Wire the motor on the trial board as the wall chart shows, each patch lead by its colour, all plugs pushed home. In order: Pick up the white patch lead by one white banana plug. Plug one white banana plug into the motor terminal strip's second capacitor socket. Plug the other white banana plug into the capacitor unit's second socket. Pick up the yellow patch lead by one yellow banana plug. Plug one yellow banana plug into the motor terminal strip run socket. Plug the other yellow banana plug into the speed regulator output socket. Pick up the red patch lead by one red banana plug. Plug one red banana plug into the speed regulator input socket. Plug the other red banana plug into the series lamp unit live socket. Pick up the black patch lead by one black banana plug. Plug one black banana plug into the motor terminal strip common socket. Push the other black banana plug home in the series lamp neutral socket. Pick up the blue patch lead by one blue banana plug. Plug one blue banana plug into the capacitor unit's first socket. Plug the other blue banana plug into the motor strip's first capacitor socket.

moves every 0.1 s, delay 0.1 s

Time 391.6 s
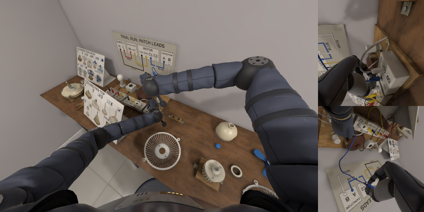C550 R492591377540510591423557528000t515536624i516558626m507545563r490543556l478542551e564546315 L477661379435561545449508414000t514463623i516443625m507455563r490457557l478459551e431610294 E500550

L496509498
L498508497
L499508497499499500500
L500508496500500499500
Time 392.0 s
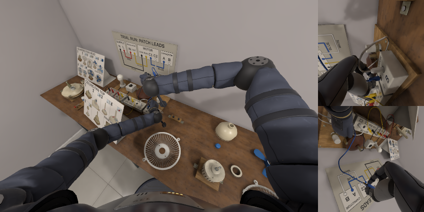C550 R492591377540510591423557528000t515536624i516558626m507545563r490543556l478542551e564547315 L477662379435561546449509415000t514462623i516441625m507455563r490457556l478459551e431611294 E500550

L500508495
L498508495499500499500
L496508495
L495509496500499500500i509541476
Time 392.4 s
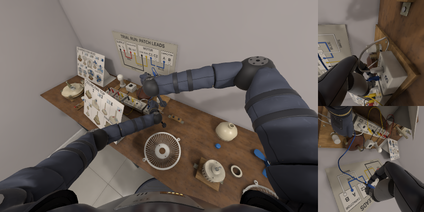C550 R492591377540510591423557528000t515536624i516558626m507545563r490543556l478542551e564546315 L478662378436561547449512415000t513460622i515440626m507455563r490457556l478459551e431611293 E500550

L496509498500499500500
L496509500499500499500
L497508502499500499500
L499508502
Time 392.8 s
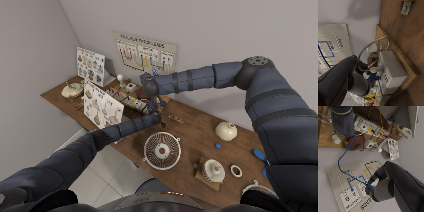C550 R492591377540510591423557528000t515536624i516558626m507545563r490543556l478542551e564547316 L477662379437561548449514415000t513459622i515439626m507455562r490457556l478459551e430612293 E500550

L501508501
L501508500
L501507498
L500507496499500500500
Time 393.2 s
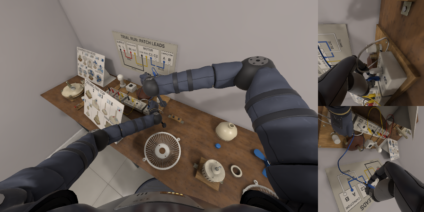C550 R492591377540510591423557528000t515536624i516558626m507545563r490543556l478542551e564547316 L478662379437561548449514415000t512459622i515439626m507455562r490457556l478459551e431612293 E500550

L499508497
L498508498
hold
L498506499
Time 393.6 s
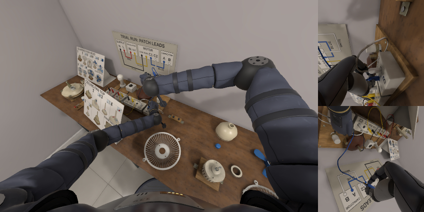C550 R492591377540510591423557528000t515536624i516558626m507545563r490543556l478542551e564546315 L477663378437561548449514415000t513459622i515439626m507455562r490457556l478459551e431612293 E500550

L498506499
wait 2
L500501501500500500500t503483493i504523491
Lt500499500i500501500
Lt500501500i500498500
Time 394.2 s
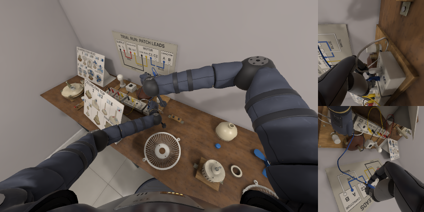C550 R492591377540510591423557528000t515536624i516558626m507545563r490543556l478542551e564546315 L478663379437561549449515415000t513460622i515439626m507455562r490457556l478459551e431612293 E500550

Lt500502500i500497500
Lt501503499i500497499
Lt501509500i499494499m500500502r500501502l500500501
L500499500t502510501i500495499m500501507r500502506l501501504
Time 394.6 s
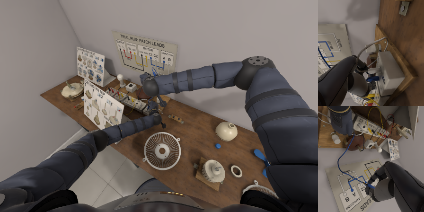C550 R492591377540510591423557528000t515536624i516558626m507545563r490543556l478542551e564546315 L478663378437561548449514415003t513463622i515435626m507455562r490457556l478459551e431612292 E500550

Lt502508502i500498500m500501505r500501504l501501503
Lm500502505r500503504l501502505
Rt503517494 Lt501502501m500502504r500502504
L503497497i500501500r500501505l500501504
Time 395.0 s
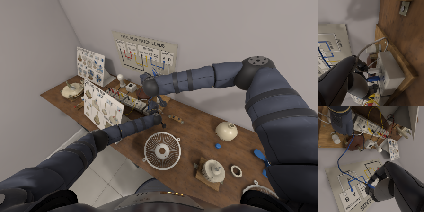C550 R492591377540510591423557528000t515536624i516558626m507545563r490543556l478542551e564546315 L478663378437561548449514415013t515473624i515432625m507457569r490460562l478461556e431612292 E500550

L508493492500499501500m500500502
L514486487500499502500m500499502
L518478485502500503500l501500501
L522474486503500503500
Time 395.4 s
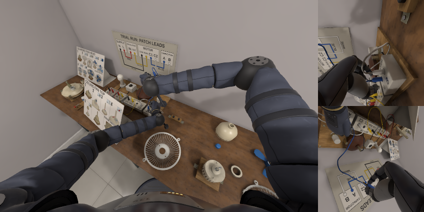C550 R492591377540510591423557528000t516536624i516558626m507545563r490543556l478542551e564546315 L482658374435559548449514415014t515474624i515432625m507458572r490460566l478461559e432612292 E500550

L524476488502499502500m499499501
L524482489500499500500m499499501
L520491490497500497500m500499501
L513498493496501496500
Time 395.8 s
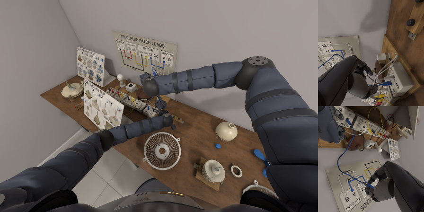C550 R492591377540510591423557528000t516536624i516558626m507545563r490543556l478542551e564546315 L492649369435558549450515415014t515474624i515432625m506457573r490460566l479461560e437612293 E500550

R499500500 L506500496
hold
hold
hold
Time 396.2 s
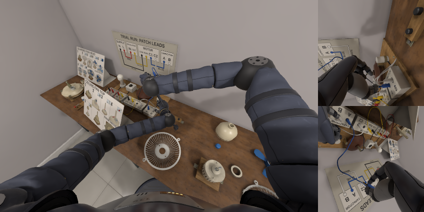C550 R492591377540510591423557528000t516536624i516558626m507545563r490543556l478542551e564546315 L494649367437561548449514415014t515474624i515432625m507457574r490460566l479461560e439613292 E500550

L494493499500501499500e490496503
L487486497500502497500
L476482497500503495500
L466480498500505493500
